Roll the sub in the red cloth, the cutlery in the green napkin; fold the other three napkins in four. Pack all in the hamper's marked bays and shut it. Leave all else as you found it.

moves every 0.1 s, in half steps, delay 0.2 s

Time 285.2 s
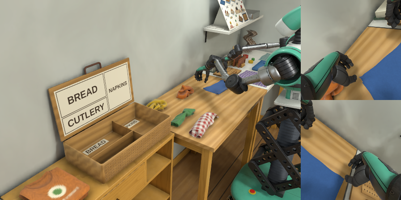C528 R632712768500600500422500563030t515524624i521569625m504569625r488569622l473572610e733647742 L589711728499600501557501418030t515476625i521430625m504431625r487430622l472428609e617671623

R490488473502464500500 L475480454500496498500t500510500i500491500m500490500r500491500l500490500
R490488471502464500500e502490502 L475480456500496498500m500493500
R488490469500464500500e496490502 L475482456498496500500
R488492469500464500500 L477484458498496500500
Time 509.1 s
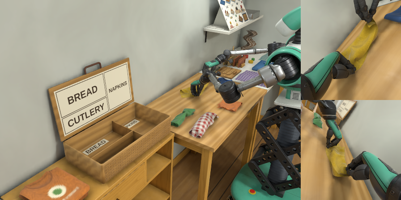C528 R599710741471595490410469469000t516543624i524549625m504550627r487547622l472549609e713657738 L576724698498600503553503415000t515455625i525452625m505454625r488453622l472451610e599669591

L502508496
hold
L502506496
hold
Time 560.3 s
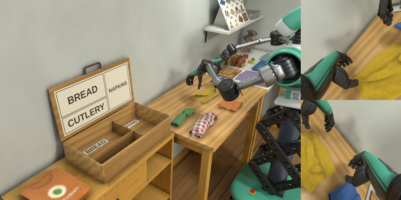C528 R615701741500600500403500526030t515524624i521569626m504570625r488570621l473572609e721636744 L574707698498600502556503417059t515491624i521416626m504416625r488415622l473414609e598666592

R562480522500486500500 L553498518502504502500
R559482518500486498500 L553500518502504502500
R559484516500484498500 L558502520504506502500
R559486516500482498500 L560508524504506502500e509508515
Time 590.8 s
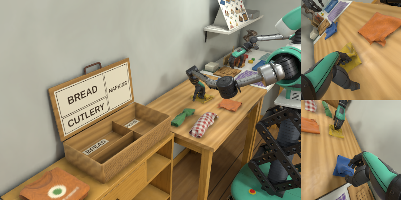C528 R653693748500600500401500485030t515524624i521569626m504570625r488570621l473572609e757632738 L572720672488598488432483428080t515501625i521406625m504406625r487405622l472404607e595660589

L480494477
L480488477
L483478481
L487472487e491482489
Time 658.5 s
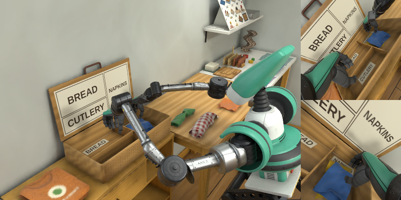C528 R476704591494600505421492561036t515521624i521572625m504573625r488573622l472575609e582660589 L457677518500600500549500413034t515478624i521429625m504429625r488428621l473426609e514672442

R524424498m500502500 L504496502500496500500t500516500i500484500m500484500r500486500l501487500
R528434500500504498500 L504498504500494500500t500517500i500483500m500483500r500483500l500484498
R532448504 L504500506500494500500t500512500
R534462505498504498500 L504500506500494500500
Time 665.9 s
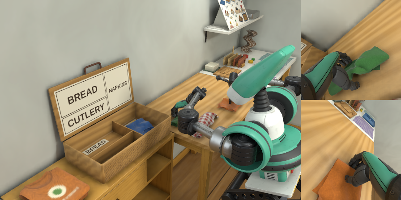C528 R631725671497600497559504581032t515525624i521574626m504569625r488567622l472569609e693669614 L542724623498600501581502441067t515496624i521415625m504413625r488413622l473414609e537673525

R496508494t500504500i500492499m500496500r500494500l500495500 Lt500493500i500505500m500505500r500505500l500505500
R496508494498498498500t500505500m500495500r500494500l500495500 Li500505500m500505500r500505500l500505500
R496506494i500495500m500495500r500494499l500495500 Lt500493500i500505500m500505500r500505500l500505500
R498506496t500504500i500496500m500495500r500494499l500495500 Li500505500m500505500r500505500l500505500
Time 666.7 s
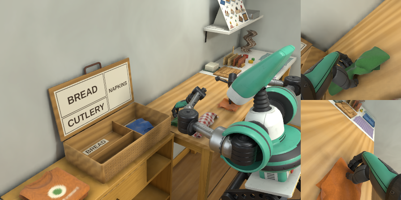C528 R630725669497600498559504581011t515534625i521562626m504558626r487551622l473555609e693669615 L542724623499600501581502441045t515487624i521429625m504426625r488426622l473428609e537673525

Rt500506500i500494500m500494500l500495500 Lt500494500i500505500m500505500r500505500l500505500
R500508500t500502499i500494499m500493499 Lt500494500i500505500m500505500r500505500l500505500
Ri500492499m500492499 L500504502t500495500i500505500m500505500r500505500l500505500
Lt500494500i500505500m500505500r500505500l500505500
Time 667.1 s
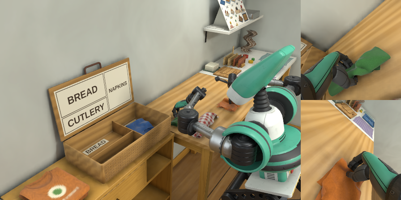C528 R630725669498600498559503581004t515536626i522557626m504553627r487548622l472549609e693669615 L542724623498600501581502441034t515482624i521435625m504432625r488433622l472434609e537672525

Ri499493499m501497498 Lt500494500i500505500m500505500r500505500l500505500
Ri499493498 Lt501493500i500505500m500505500r500505500l500505500
Rm500497499 Lt501493500i500506500m500505500r500505500l500505500
Rt501513496i499494497m500494498 Lt500493500i500506500m500506500r500505500l500505500
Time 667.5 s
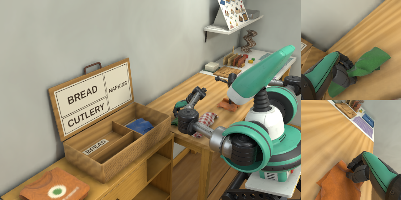C528 R630725669498600498559503581002t515534625i521553626m504550626r487547622l472549609e693669615 L542724623498600501581502441024t515479625i521440626m504438626r488439622l472441609e537672525

Rt502521493i499490496m501492497 Lt500492500i500506500m500506500r500505500l500505500
Rt503528489i499486494m501491495 Lt500491500i500506500m500506500r500505500l500505500
Lt500490499i500507499m500506499r500505500l500505500
Lt500490499i500507498m500507499r500505500
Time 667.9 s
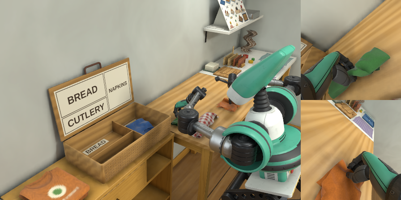C528 R630725669498600498559503581001t515535625i521553626m504549626r487547622l472549609e693669615 L542724623498600501581502441014t515474625i521446626m504444626r488445622l472447609e537672525

Lt500489499m500507499r500505500l501502500
Lt500489499m500506499r500504500
Lt501484496i499506498m500503498
Lt502475492i498512495m500506497
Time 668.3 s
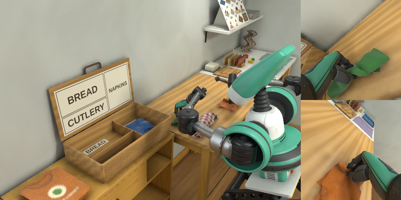C528 R630725669498600498559503581000t515536625i523552626m502549626r487547622l472549609e693669615 L542723623498600501581502441006t515471626i522450625m504450626r488451622l472451609e537672525

Lt503468488i498516493m501508496
Lt503470488m501508496
hold
hold
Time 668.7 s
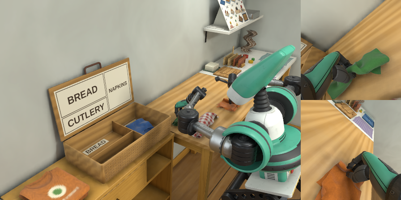C528 R630725669498600498559503581000t515536625i523552626m502549626r487547622l472549609e693669615 L542724623498600501581502441002t515467625i520450625m504450626r488452622l473451609e537672525

hold
R498506500 L498504502
R498498498 L498494502e500488502
R496486496 L498484500
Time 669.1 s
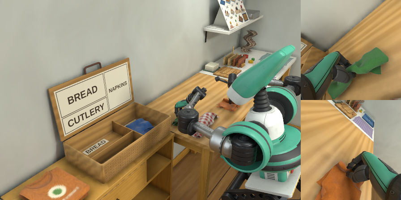C528 R630725669498600498559503581000t515536625i523552626m502549626r487547622l472549609e693669615 L542724623498600501581502441001t515467625i519450626m504450626r488452622l473451609e537672525

R496478494 L500474500
R497472492 L500470500
R497472492 L502472498
R498472494 L500472500
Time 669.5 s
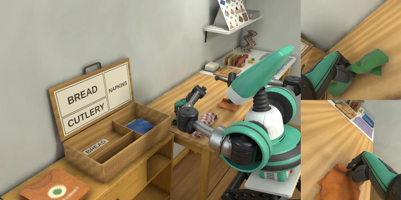C528 R629722668498600498559503581000t515536625i523552626m502549626r487547622l472549609e693669615 L542720623498600501581502441001t515466625i519450626m504450626r488452622l473451609e537670525

R496474496 L500472500
R498474494 L500472500
R498474494 L500472498
R498474494 L500474500
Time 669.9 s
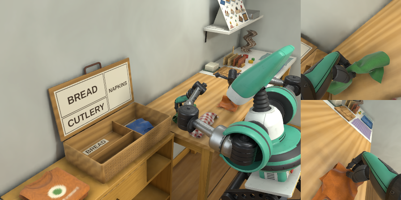C528 R628716667498600498559503581000t515536625i523552626m502549626r487547622l472549609e693669615 L542715623498600501581502441001t515466625i519450626m504450626r488452622l473451609e537667525

R498482498 L500484500
hold
hold
hold
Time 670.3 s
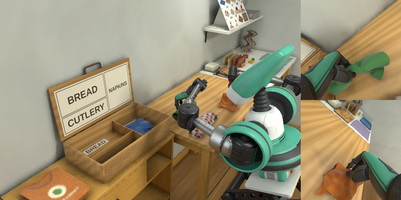C528 R628712667498600498559503581000t515536625i523552626m502549626r487547622l472549609e692669615 L542711623498600501581502441001t515466625i519449626m504450626r488452622l473451609e537666525

R500500498
hold
R500502496
hold
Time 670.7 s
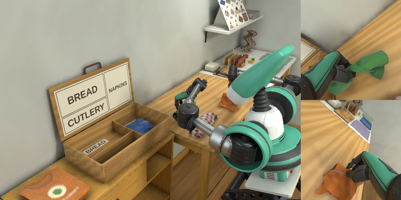C528 R628712666498600498559503581000t515536625i523552626m502549626r487547622l472549609e692669615 L542711623498600501581502441001t515466625i519449626m504450626r488452622l473451609e537666525

hold
hold
L502498500
hold
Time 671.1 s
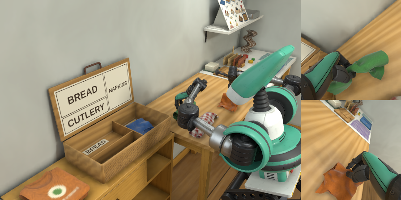C528 R628712666498600498559503581000t515536625i523552626m502549626r487547622l472549609e692669615 L542711623498600501581502441001t515466625i519449626m504450626r488452622l473451609e537666525

hold
hold
hold
hold
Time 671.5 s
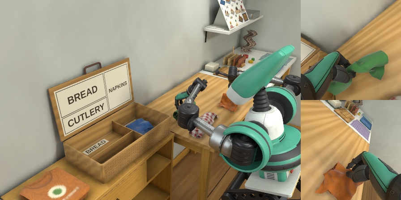C528 R628712666498600498559503581000t515536625i523552626m502549626r487547622l472549609e692669615 L542711623498600501581502441001t515466625i519449626m504450626r488452622l473451609e537666525

hold
hold
hold
hold
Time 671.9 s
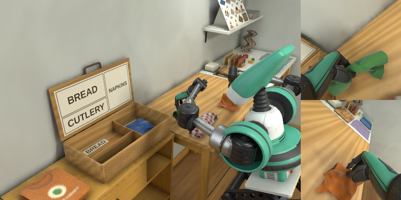C528 R628712666498600498559503581000t515536625i523552626m502549626r487547622l472549609e692669615 L542711623498600501581502441000t515465625i519449626m504450626r488452622l473451609e537666525

hold
hold
hold
hold
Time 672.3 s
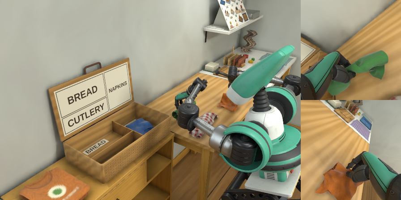C528 R628712666498600498559503581000t515536625i523552626m502549626r487547622l472549609e692669615 L542711623498600501581502441000t515465625i519449626m504450626r488452622l473451609e537666525

hold
hold
hold
hold
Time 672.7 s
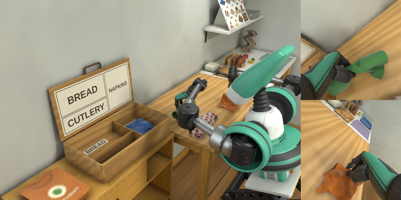C528 R628712666498600498559503581000t515536625i523552626m502549626r487547622l472549609e692669615 L542711623498600501581502441000t515465625i519449626m504450626r488452622l473451609e537666525

hold
hold
hold
hold
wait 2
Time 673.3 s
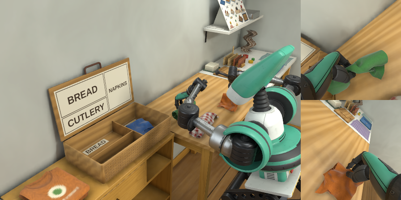C528 R628712666498600498559503581000t515536625i523552626m502549626r487547622l472549609e692669615 L542711623498600501581502441000t515465625i519449626m504450626r488452622l473451609e537666525

hold
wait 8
R498498498 L500496498
R496488494 L498490498
R495478490 L498482500
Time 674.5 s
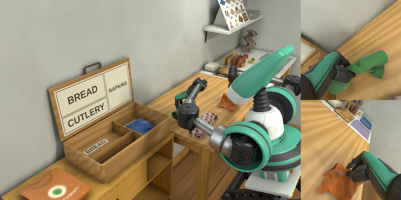C528 R628712666498600497559503581000t515536625i523552626m502549626r487547622l472549609e692669615 L542711623498600501581502441000t515465625i519449626m504450626r488452622l473451609e537666525

R493472488 L498478500
R493470488 L498476500
R493468490 L496474498
R495468490 L494472498
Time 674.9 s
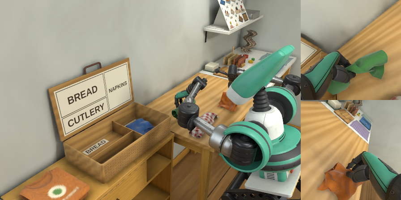C528 R626707664498600498559503581000t515536625i523552626m502549626r487547622l472549609e691668616 L541707623498600501581502441000t515465625i519449626m504451626r488452622l473451609e537664525

R495468490 L494472498
R493466490 L496472498
R493464490502498500500 L496470496e500474496
R493466490502496498500 L494470494e500466496
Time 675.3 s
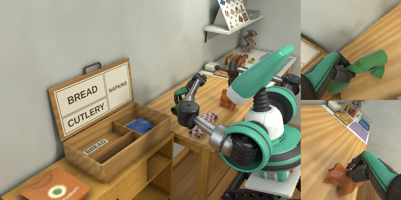C528 R625702663498600498559503581000t515537624i523552626m502549626r487547622l472549609e690668617 L540702623498600501581502441000t515465625i519449626m504451626r488452622l473451609e537662525

R493472492502496498500 L492474495e500472498
R494478494500496500500e494494504 L494480496
R496482496e496494502 L496480496
R496480498500498500500e494496504 L496478496
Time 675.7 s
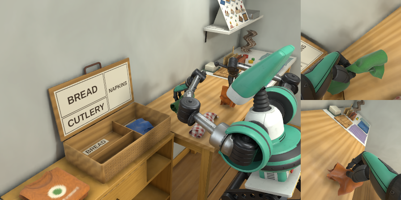C528 R624695661499600499557502582000t515537624i523552626m502549626r487547622l472549609e689667618 L539697622498600501581502441000t515465625i519449626m504451626r488452622l473451609e537657524

R496480496500496500500e494498504 L496480494
R496478496 L494478494
R496474498502498500500e500496498 L491476493e496490496
R496466498502496500500 L489470491
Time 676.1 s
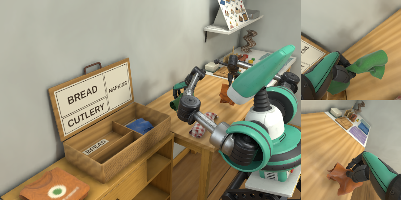C528 R622691661499600498554502584000t515537624i523552626m502549626r487547622l472549609e688665618 L538692621498600501581502441000t515465625i519449626m504451626r488452622l473451609e537654523

R494468496502496496500 L489474491
R494470498502498500500e500486498 L494474494e504466494
hold
R500504500 L500506500
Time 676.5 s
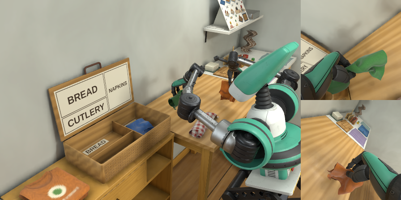C528 R621684661499600500553500585000t515537624i523552626m502549626r487547622l472549609e687659618 L535686620498600501581502441000t515465625i519449626m504451626r488452622l473451609e537648521

hold
hold
hold
hold
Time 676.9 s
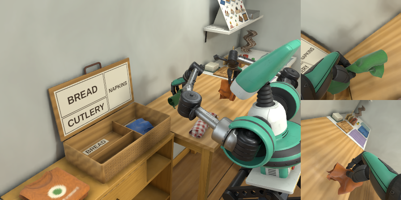C528 R621684661499600500553501585000t515537624i523552626m502549626r487547622l472549609e687659619 L535687620498600501581502441000t515465625i519449626m504451626r488452622l473451609e537648521

L500498500
hold
L502496498
hold
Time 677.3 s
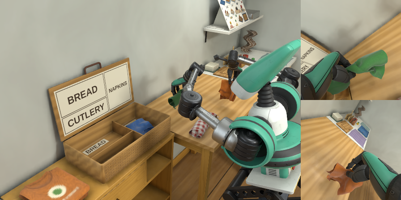C528 R621684661499600500553501585000t515537624i523552626m502549626r487547622l472549609e687660619 L536687620498600501581502441000t515465625i519449626m504451626r488452622l473451609e537648521

hold
hold
hold
hold
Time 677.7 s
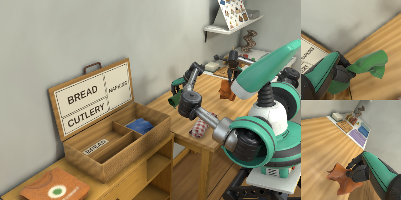C528 R621684660499600500553501585000t515537624i523552626m502549626r487547622l472549609e687660619 L536687620498600501581502441000t515465625i519449626m504451626r488452622l473451609e537648521

Re500500500
Re500500500
Re500500500
Re502500498
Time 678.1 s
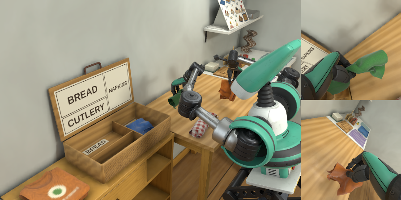C528 R621684660499600500553501585000t515537624i523552626m502549626r487547622l472549609e687660619 L536687620498600501581502441000t515465625i519449626m504451626r488452622l473451609e537648521

Re502500498
Re502500500
R504502500500498500500
hold
hold
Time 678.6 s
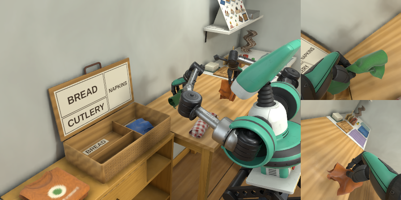C528 R621684660499600500553501585000t515537624i523552626m502549626r487547622l472549609e688659618 L536687620498600501581502441000t515465625i519449626m504451626r488452622l473451609e537648521

R502500500500500502500
hold
hold
hold
